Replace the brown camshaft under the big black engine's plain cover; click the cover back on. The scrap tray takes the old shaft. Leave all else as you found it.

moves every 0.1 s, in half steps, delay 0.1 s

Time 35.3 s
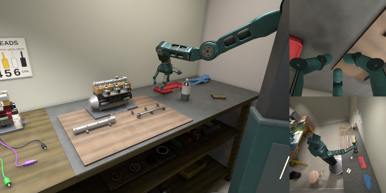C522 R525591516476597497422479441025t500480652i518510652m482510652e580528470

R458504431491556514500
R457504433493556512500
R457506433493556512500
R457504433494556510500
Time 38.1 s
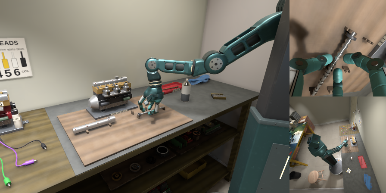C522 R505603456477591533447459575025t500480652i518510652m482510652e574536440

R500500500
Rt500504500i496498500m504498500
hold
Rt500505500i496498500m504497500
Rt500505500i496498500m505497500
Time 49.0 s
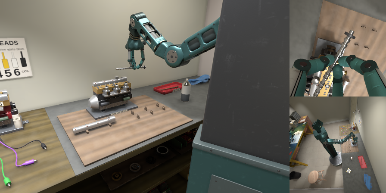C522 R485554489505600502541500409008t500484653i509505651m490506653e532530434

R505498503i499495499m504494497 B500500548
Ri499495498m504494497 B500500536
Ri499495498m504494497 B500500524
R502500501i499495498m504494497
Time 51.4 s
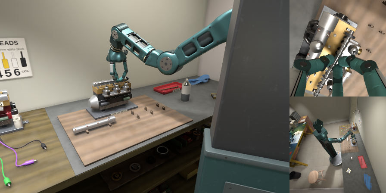C522 R466566472506600504555500417008t500484653i508505651m490506653e525534424

Ri500496499m504494497
R503504500i499495499m504494497
R501512498i499495499m504494497
R500516500i499495499m504494497
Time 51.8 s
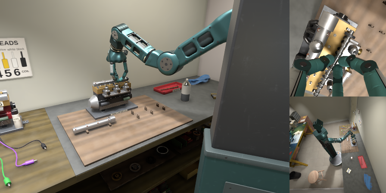C522 R467567472506600504555500417008t500484653i509505652m490506653e525535423

R500514500i499495499m504494497
R500510500i499495498m504494497
R501510498i499495498m504494497
R501508498i499495498m504494497
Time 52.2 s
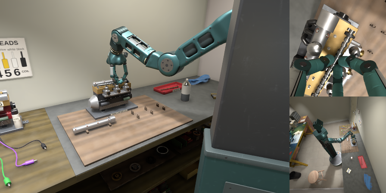C522 R466570472506600504555500417008t500484653i508505652m490506653e526536423

Ri500496499m504494497
Rt500504498i500498499m502497498
Rt500501500i500499500m500499500
Rt500499500i501500500m499500500
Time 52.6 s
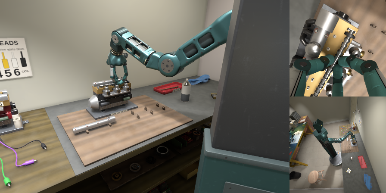C522 R466571472506600504555500417009t500484653i509505651m490506652e526536423

Rt500498500i501501500m499501500
Rt500498500i502501500m498501500
Rt500497500i503502500m497502500
Rm497502500
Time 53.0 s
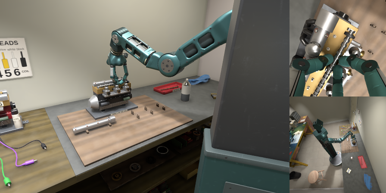C522 R466571472506600504555500417012t500482653i510506651m489506653e526536423

Rt500497500m497502500
hold
hold
R500498500t500500499m498501501
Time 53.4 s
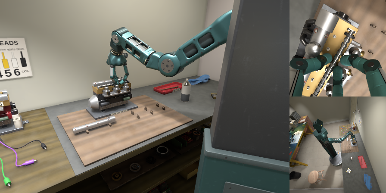C522 R467571472506600504555500417017t500479653i512507652m487508652e526536423

R500488500t500501500
R500480500m498501501
R500474500t500502500i502501500m498501500
R500478500t500502500
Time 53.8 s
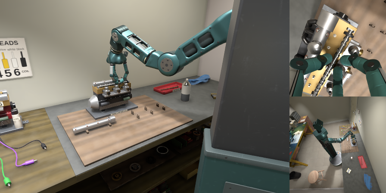C522 R466568472506600504555500417018t500480653i512507652m485508653e526535423

R500486500t500502500i502501501
Ri502501501
hold
hold
R494498485t500496500i505503500m496502500
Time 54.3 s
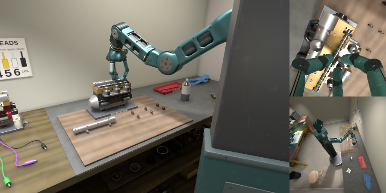C522 R466565472506600504555500417019t500482653i515509652m484509653e525534424

R486494466499500502500t500490500i509505500m492505500
R477490441t500489500i510506500m490506500
R469488422499498502500
R463488407498498503500
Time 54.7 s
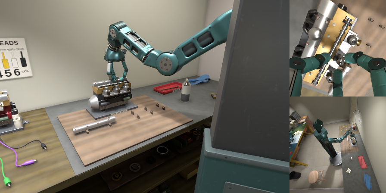C522 R464564465505600503555500417035t500474653i522512652m478513653e523535420

R462492403i502501500
R463508405498498503500
R465524412498498503500
R469548422
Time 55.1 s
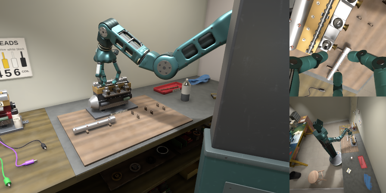C522 R456563445503600502556500417043t500470653i526515652m474515653e520536410

R472568432498500503500
R477582441
R481588450
R483586456499498502500
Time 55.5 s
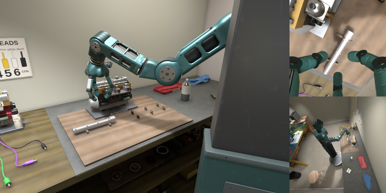C522 R450576430501600501557500418044t500470653i526515652m474515653e521539402

R486582463
R489562471
R492540481499500502500
R496518492
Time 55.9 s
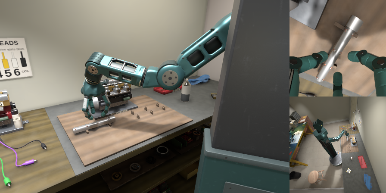C522 R447593422501600500557500418044t500470653i526515652m474515653e521541398

R500506497
hold
hold
R499510502
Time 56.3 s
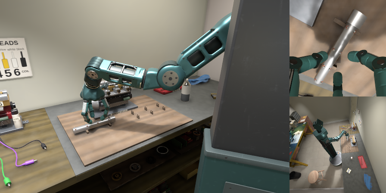C522 R446596421500600500557500418044t500470653i526515652m474515653e521541397

R499522502
R499526502
R502524501
R502522501
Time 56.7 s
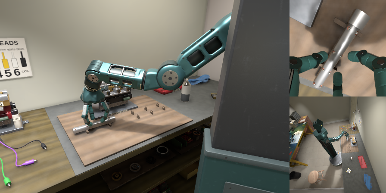C522 R446599421500600500557500418044t500470653i526515652m474515653e521540398

R500520500
R500512500
hold
hold
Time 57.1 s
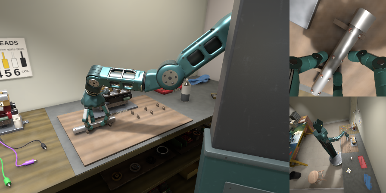C522 R446603422500600500557500418044t500470653i526515652m474515653e521540398

Rt500504500i498499500m503498500
Rt500506500i496498500m505497500
Rt500506500
Rt500505500i496498500m505497500
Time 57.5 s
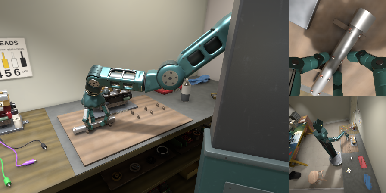C522 R446603422500600500557500418037t500474653i524514652m477514653e521540398

Rt500501500i496497500
Rt500504498i497498498m504498498
Rt500507497i493496497m508496496
Rt500508496i492496496m508495495
R500498500t500508497m508495497
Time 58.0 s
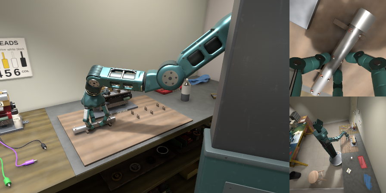C522 R446603422500600500557500418032t500476653i521512652m479512652e521541398

R500490500
R500480500
R500474500
R500474500
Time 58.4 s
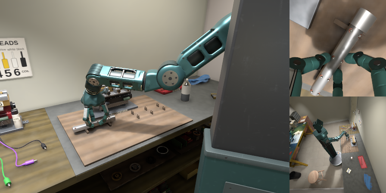C522 R446601422500600500557500418029t500476653i520511651m481511652e521541398

R501482498
hold
hold
hold
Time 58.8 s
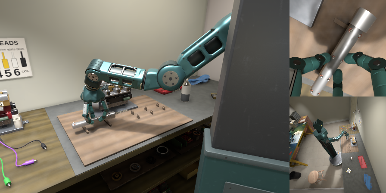C522 R446598421500600500557500418029t500476653i519511651m481511652e522541398

R500482503
R502462507
R503436512
R506416515
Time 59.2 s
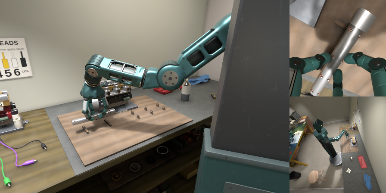C522 R446593422500600500557500418029t500476653i519511651m481511652e521541398

R505400519
R510400526500500500500
R515410542
R520426562
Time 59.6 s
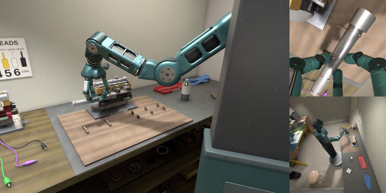C522 R448572427500600500557500418029t500476653i519511651m481511652e519538400

R528452584501500498500
R531476596503498500500
R535492601
R535498601
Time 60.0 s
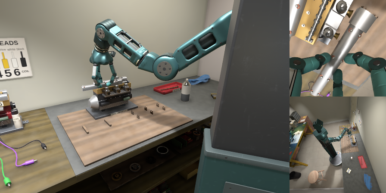C522 R454563445500600501558501419029t500476653i519511651m481511652e519536409

R534500596502500501500
R529500586
R522500566
R515500545
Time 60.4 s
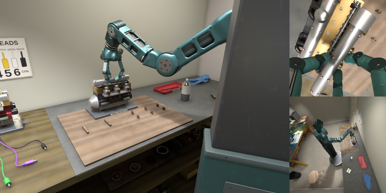C522 R460563464499600502558502419029t500476653i519511651m481511652e523535420

R508500522
hold
hold
R500510500t500510496i493496497m508496496
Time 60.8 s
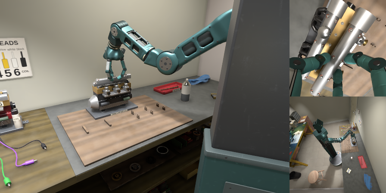C522 R462563468499600502558502419029t500476653i519511651m481511652e524534423

R499520502m509495496
R500520503i492496497
R500514503
R500512500t500511496
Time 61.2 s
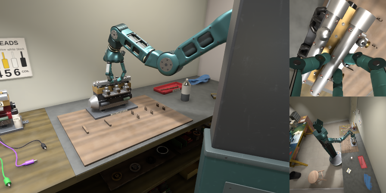C522 R462567469499600502558502419028t500476653i518510651m481511651e525535423

R501512498
R501510498
R501512498
hold
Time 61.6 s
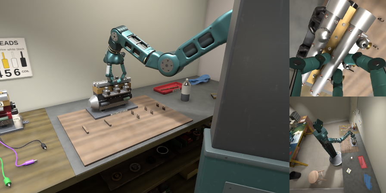C522 R462568469499600502558503419027t500476653i518510651m482510651e525536422

Rt500511496
Rt500507497i497498499m504498498
Rt500499499i504502501m497502501
Rt500495500i509505502m492505502
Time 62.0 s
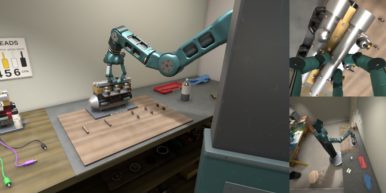C522 R462569469499600502558503419027t500475653i517510650m483510651e525536422

Rt500494499i510506502m490506502
Rt500495500i509505502m490506502
Ri504502501m496502501
Rt500496501i501500500m499500500
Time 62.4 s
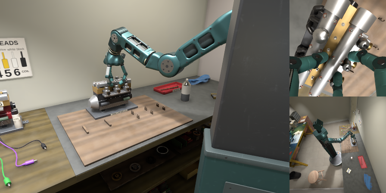C522 R462570469499600502558502419044t500471652i527516652m473516653e526536422

hold
R500500500t500496501
hold
R501500498
R501498498
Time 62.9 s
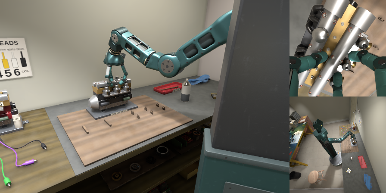C522 R462570468499600502558502419045t500470652i527516652m473516653e526536422

R501486498t500497501
R500476500
R499474502t500501500
R499482502
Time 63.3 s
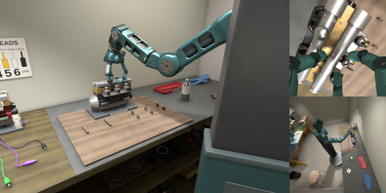C522 R462566468499600502558502419047t500467653i527516652m473516653e525536422

R498490503498500499500t500502499
R498494503t500504500i498499500m503498500
R499496504t500506500i496498500m505497500
R499498504
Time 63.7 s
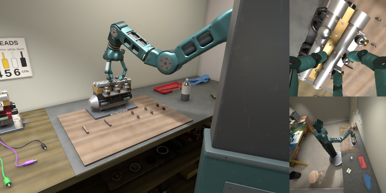C522 R461564469500600501558501419044t500470653i526515652m474515653e524534423

R496500505497500500500t500506500i496498500m505497500
R496500505t500506500i496498500m505497500
Rt500506500i496498500m505497500
Rt500506500i496498500m505497500
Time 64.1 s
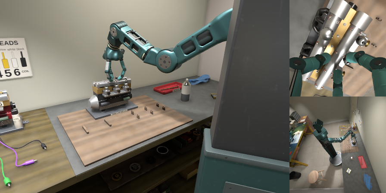C522 R461564470500600500558500419031t500477653i522513652m480512653e524533424

Rt500506500i496498500m505497500
Rt500506500i496498500m505497500
Rt500506500i496498500m505497500
Rt500506500i496498500m505497500
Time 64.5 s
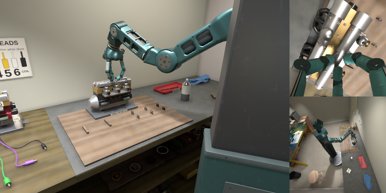C522 R461564470499600500558500419018t500485653i518510652m486508653e524532424

Rt500506500i496498500m505497500
Rt500506500i496498500m505497500
Rt500506500i496497500m505497500
Rt500505500i496497500m505497500
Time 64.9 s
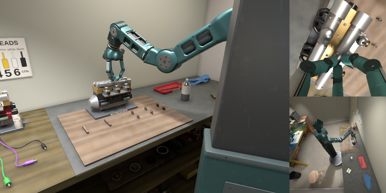C522 R461564470499600500558500419006t500492653i513508653m491505653e524533424

Rt500494499i499499500m497502499
R502500497499500502500t500488499i505503500m492505499
R505500494498500503500t500484499i510506500m487508499
R507500495496500505500t500485500i512507500m487508500
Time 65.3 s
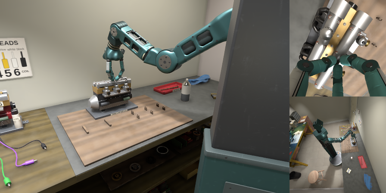C522 R461564469499600500558500419012t500486652i513507652m488507652e524533424

R507502495496500505500t500499500i501500500m499501500
Rt500499500i502501500m498501500
Rt500495500i505503500m495503500
hold
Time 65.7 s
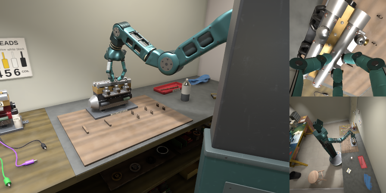C522 R462564468496600498558500419027t500479653i519511653m481511653e525535424

Ri505503500
hold
hold
R500506500
R500512500
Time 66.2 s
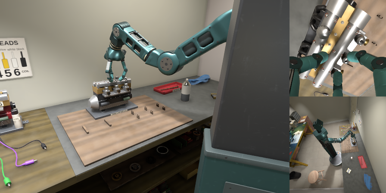C522 R462564468496600498558500419041t500471653i525514653m475514653e525535424

R501516498
R501514498
R500514500
R500512500
